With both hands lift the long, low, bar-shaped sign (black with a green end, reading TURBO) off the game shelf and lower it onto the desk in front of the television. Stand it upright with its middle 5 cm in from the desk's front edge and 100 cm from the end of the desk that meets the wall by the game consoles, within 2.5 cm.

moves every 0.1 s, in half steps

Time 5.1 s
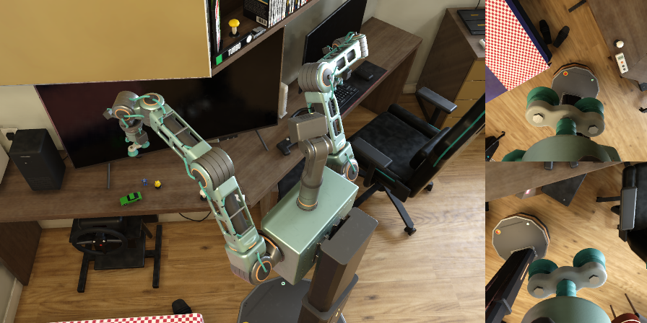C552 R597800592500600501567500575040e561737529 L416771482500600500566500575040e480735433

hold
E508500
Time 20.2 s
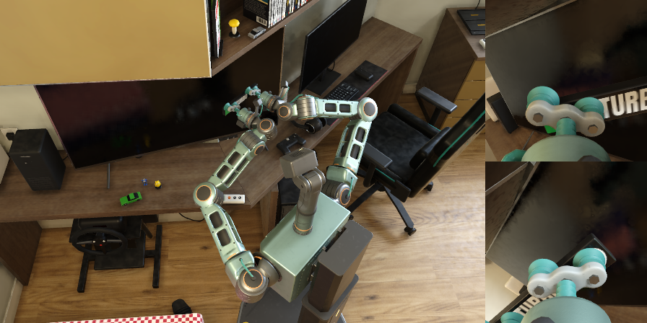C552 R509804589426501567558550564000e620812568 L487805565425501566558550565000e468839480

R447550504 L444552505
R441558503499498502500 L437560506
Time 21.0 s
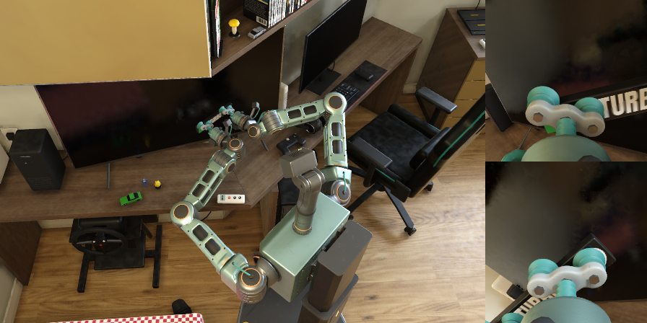C552 R481833590428500570560550562000e590812574 L458834566428501570561550562000e445851466

R433574488500502500500e414520506 L424574496501502503500
R433574485500504500500 L425574494501502503500
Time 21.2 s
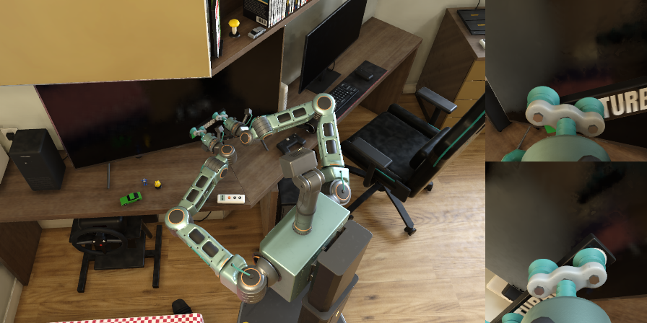C552 R473841589430500571562551560000e580815574 L450842566430501571562550561000e441852461

R433574480500504500500 L424574492501504503500e464504459
R434574479503504499500 L424572492501504503500
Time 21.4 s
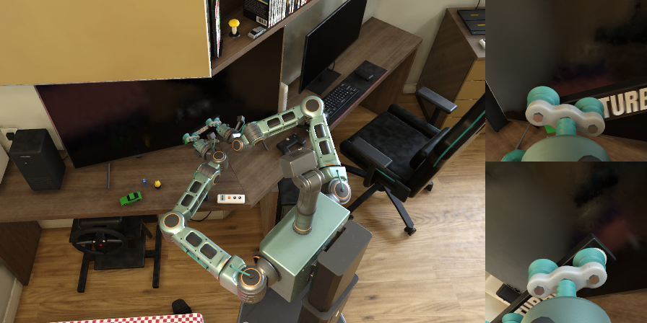C552 R466849587432501573563551558000e569819574 L442850565432501573564550559000e436853456

R436574475503506499500 L424572489501506503500
R438572472500508500500 L425570487501508503500
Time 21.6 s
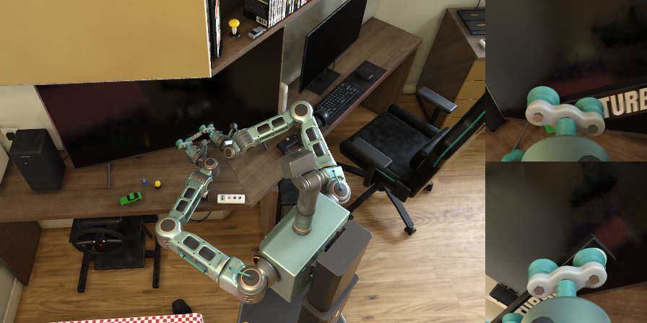C552 R460855586434500575565551557000e559826573 L436856564434501575565550557000e433853451

R441574466500510500500 L427572484501508503500e478502462
R441574462503512499500 L426572481502510501500e478512462
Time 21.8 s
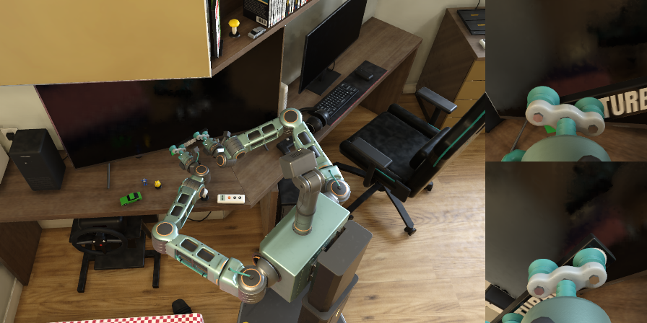C552 R452865582438501579568551553000e549836572 L427866562438501579568550553000e430854446

R443574454503514499500 L428574477502514501500e479514460
R448574450502516501500 L430572474501516503500e480514463
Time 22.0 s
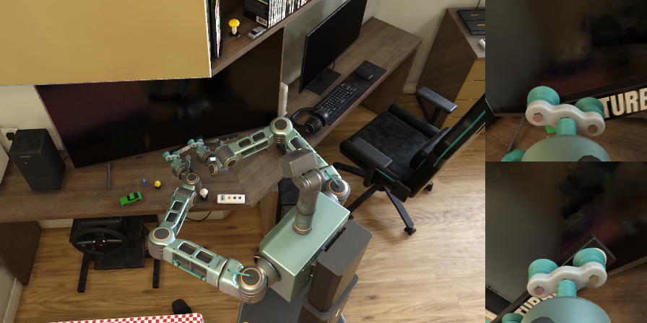C552 R445873578444501583572551548000e540846568 L419875559444502583572549548000e427856441

R452572443502518501500 L434570470502518504500e482522462
R460572436503520499500 L441570466502520504500e485530462
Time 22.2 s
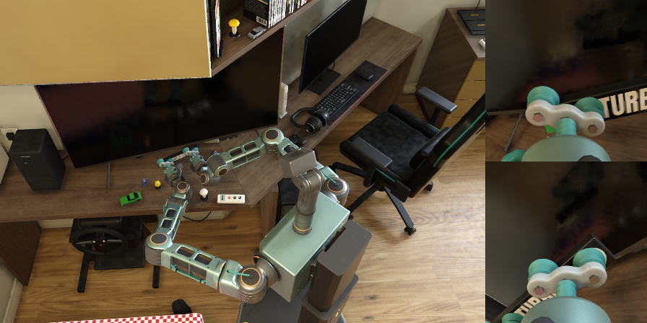C552 R440881572451501587575551542000e531857561 L412882556451501587576550542000e425857436

R466572430503522499500 L447570463502522504500e488532465
R473574427503524499500 L454570464502524504500e492534470
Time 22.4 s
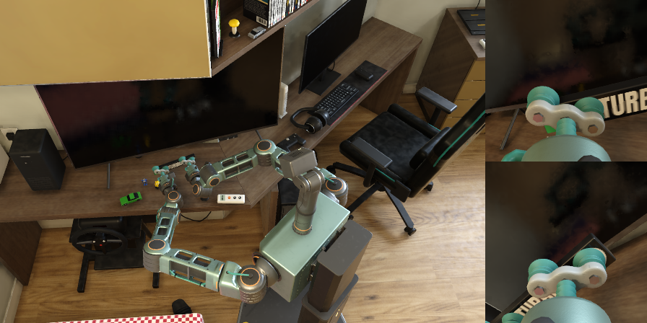C552 R437887567458501591578551536000e524866553 L408888552457501590579550537000e423860431

R480574426503524499500 L463572463502524504500e496538470
R486572428501522498500 L471570463502524504500e499540477
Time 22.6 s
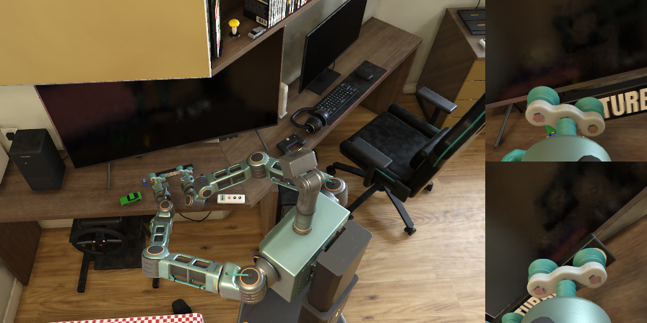C552 R434895559468501595582551527000e517873542 L404896548467501595582550528000e422864427

R492568433501518498500 L479566468502520501500e503542483
R497564445503514499500 L485560473502514504500
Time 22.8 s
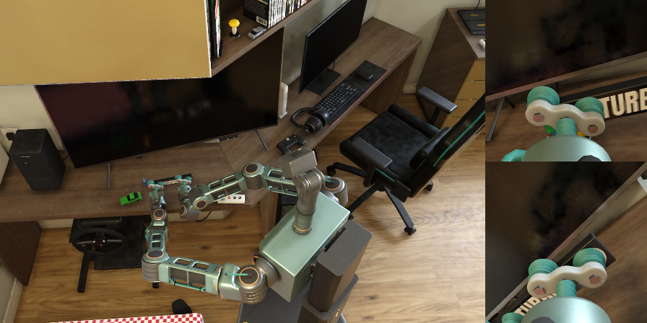C552 R432903552477501597584551519000e512878531 L401904544477501597585549519000e422868425

R499562461503508499500 L489558482502508504500
R500558475501504498500 L492556491502504504500
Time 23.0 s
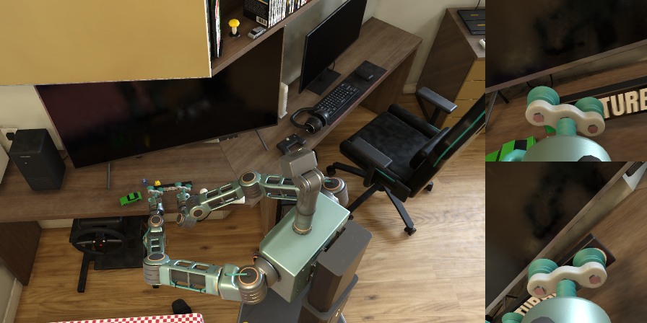C552 R432911546485500599585551513000e510881523 L400912540484501599586549513000e423872425

R502554485 L494550499
R501544494 L494540503
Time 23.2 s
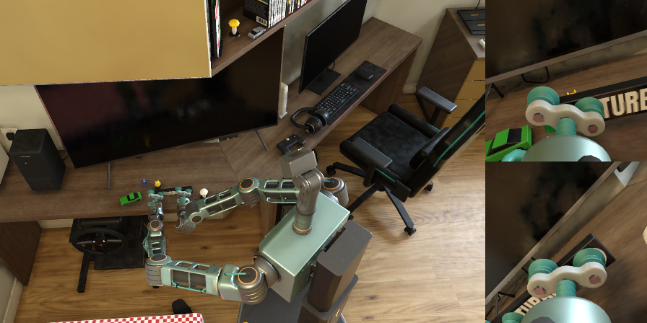C552 R431917544487500599585551511000e509883518 L400918539486501599586549511000e425876426

R504534498 L495528504502496504500
R504522498 L496518507
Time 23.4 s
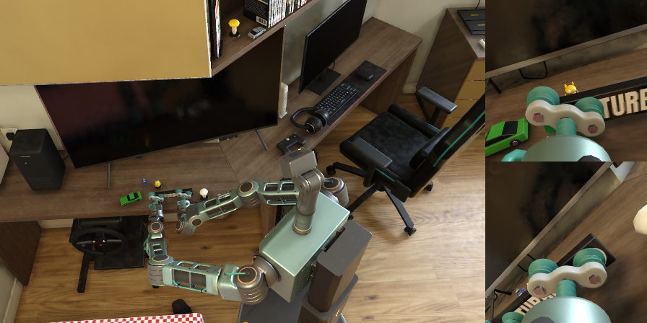C552 R431920544487500599585551511000e509884515 L400922539486501599586549511000e426879427

R503512499 L494508506
hold
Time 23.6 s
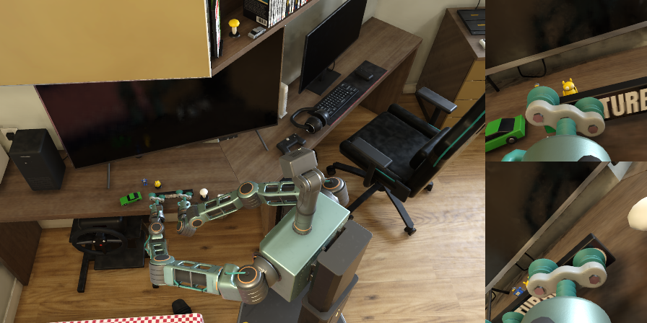C552 R432922544487501599585551511000e509885515 L400924539487501599586549511000e426880428

hold
hold
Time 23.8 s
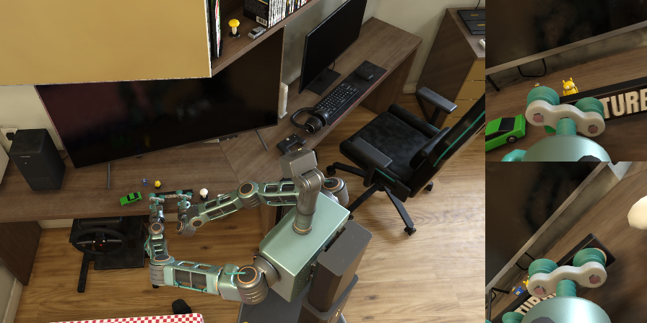C552 R431922544486501599585551511000e509885515 L400924539486501599586549511000e426880428

Re506504517
Re510506527
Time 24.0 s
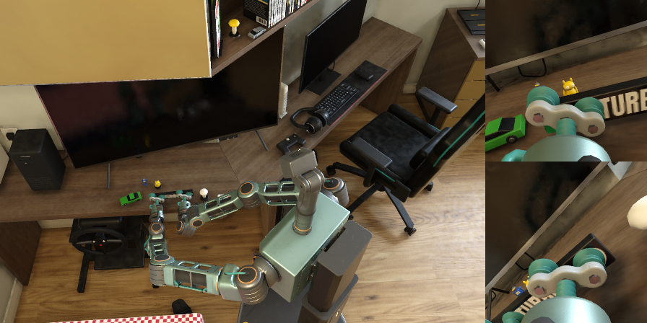C552 R432922544486501599585551511000e509885515 L400924539486501599586549511000e426880428

Re513506530
Re514506528
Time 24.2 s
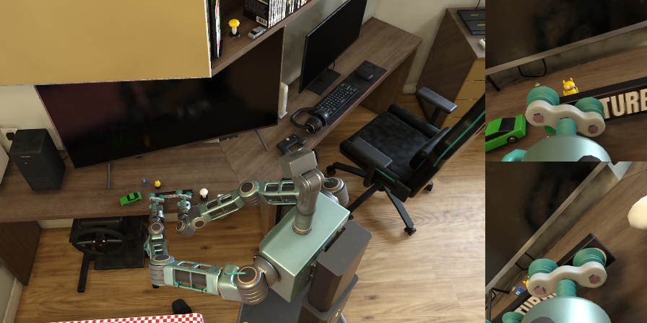C552 R431922544487501599585551511000e510886517 L400924539486501599586549511000e426880428

R503502499
Re509506517
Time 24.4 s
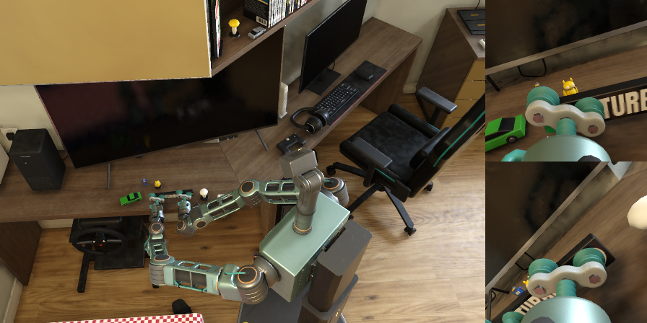C552 R431922544486501599585551511000e510886518 L400924539486501599586549511000e426880428

R501506498e507508511 L495502504
R503516499502496497500e507514504 L496512502
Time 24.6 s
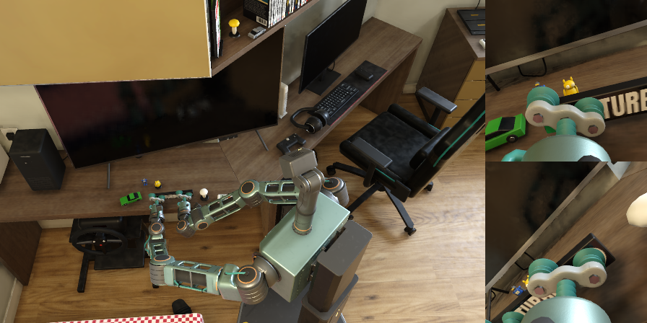C552 R431922544487501599585551511000e511887519 L400924539486501599586549511000e427880428

R503524499e503514495 L499520502502496501500
R501524498 L499522502
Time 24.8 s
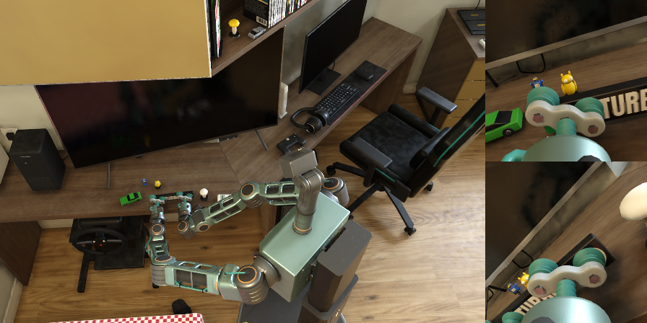C552 R432925544486501599585551512000e511889517 L400927539486502599587549512000e427882428

R500520500 L499516502503496502500
R500518500 L501512503
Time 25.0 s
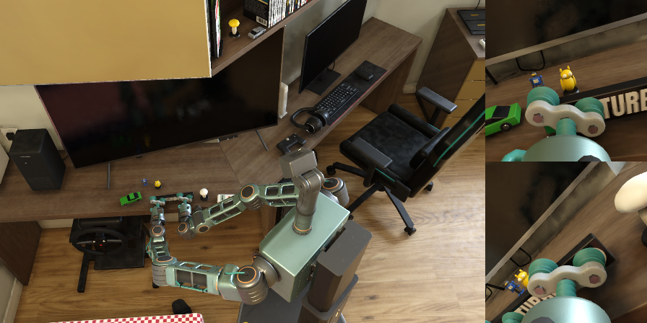C552 R431927544486500599585551512000e511890516 L400929539485501599587549512000e428884429

R502514501502496497500 L500510504
R500510500 L501506503
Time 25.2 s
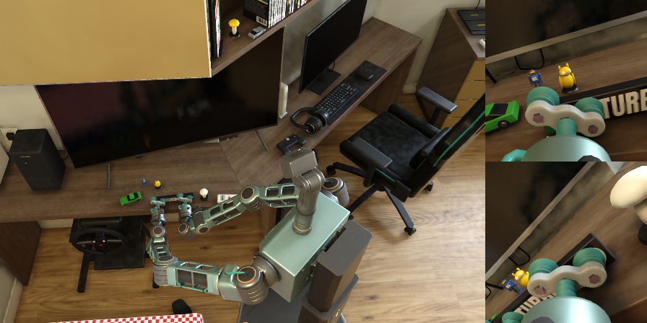C552 R432929544486500599586550512000e511891514 L401931539485501599587549512000e429886429

L501502503
R500504500 L501500503
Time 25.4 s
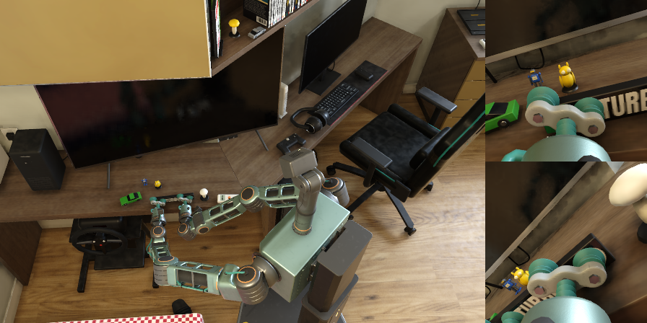C552 R432929544486500599586550512000e511891514 L401931539485501599586549512000e429886430

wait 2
L501500503503498499500
hold
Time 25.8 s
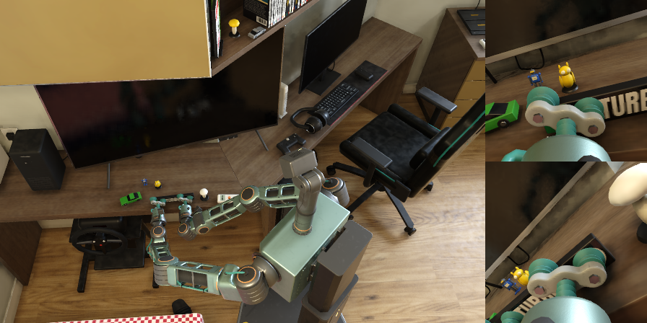C552 R432929544486500599586550512000e511891514 L401931539485501599586549512000e429886430

hold
R498502499501498498530 L499500502503498499530
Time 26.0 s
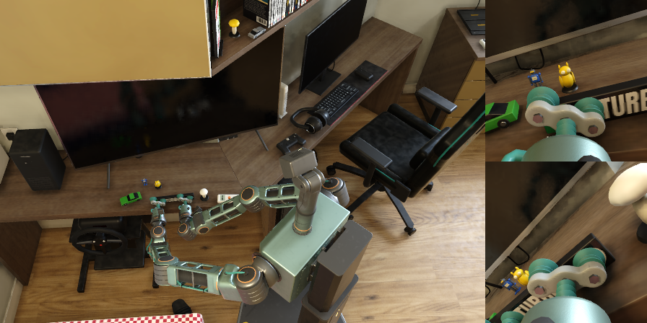C552 R432929544486500599586550512000e511891514 L401931539485501599586549512000e429886430

hold
hold
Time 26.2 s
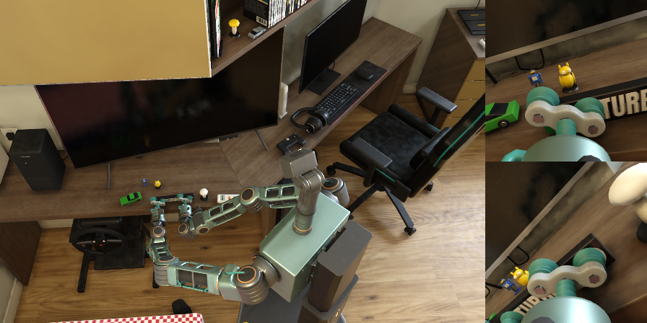C552 R431929544486500599586550512040e511891513 L400931539485500599586549513040e430886430

L501500503
hold
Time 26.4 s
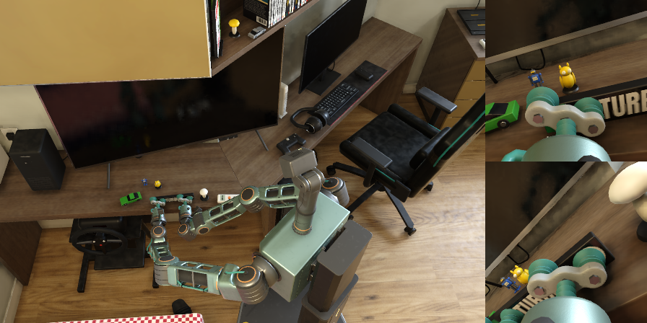C552 R431929544485500599586550513040e511891513 L400931539485500599586549513040e430887430

hold
R501498498 L502498497
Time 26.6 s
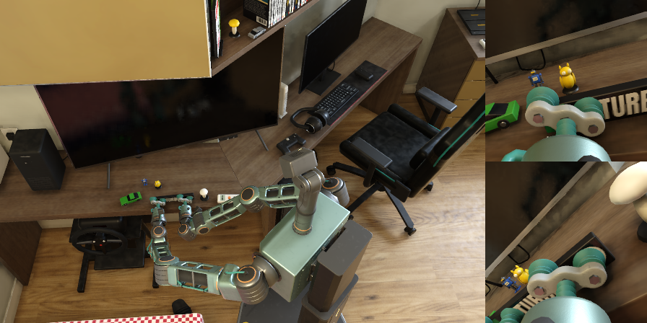C552 R431929544485500599586549513040e511891514 L401931539484500599586549514040e430887430

R503498495500498500500 L502498492
R503496486500496500500 L502498485
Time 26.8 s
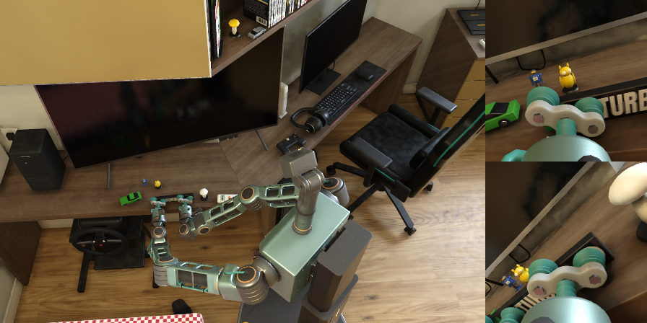C552 R432929543484500599586549514040e511891515 L401931538484500599586549514040e429886429

R504496472500490500500 L504496472
R506492457500484500500 L506492457
